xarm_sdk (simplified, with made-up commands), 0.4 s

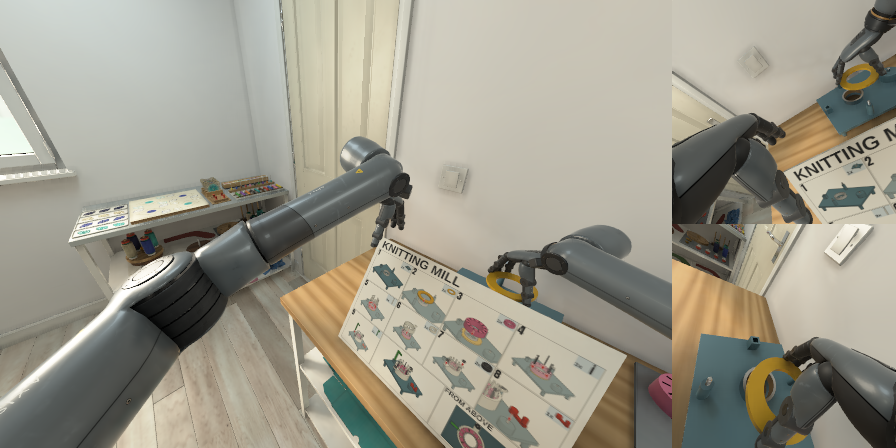R 514 -566 938, 2 -1 -100, 99 -17 2, 96, tips 17 -14 121, 29 107 123, 6 110 123, -18 103 121. L 604 -233 1083, 0 1 -100, -65 76 0, 96, tips 17 13 122, 29 -106 123, 6 -107 125, -18 -107 121. Base. Head -10 27. Camera 140 -17 1363, 87 -16 -46, -18 -98 0
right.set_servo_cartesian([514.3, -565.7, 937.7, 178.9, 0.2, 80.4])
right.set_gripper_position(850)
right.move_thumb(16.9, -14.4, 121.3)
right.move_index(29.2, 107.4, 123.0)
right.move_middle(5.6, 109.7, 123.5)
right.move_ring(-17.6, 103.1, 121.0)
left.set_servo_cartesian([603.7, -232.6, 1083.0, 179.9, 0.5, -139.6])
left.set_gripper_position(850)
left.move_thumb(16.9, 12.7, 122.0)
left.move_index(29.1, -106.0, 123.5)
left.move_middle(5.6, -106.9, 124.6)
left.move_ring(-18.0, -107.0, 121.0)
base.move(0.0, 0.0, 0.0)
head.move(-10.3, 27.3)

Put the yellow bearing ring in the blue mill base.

right.set_servo_cartesian([541.6, -546.4, 894.9, 178.2, -0.1, 89.8])
right.set_gripper_position(811)
right.move_thumb(15.9, 0.6, 125.2)
right.move_index(29.3, 100.1, 125.7)
right.move_middle(5.6, 105.4, 124.2)
right.move_ring(-17.7, 100.6, 121.6)
left.set_servo_cartesian([603.6, -232.7, 1082.7, 179.9, 0.4, -139.6])
base.move(-0.2, 0.0, 0.0)
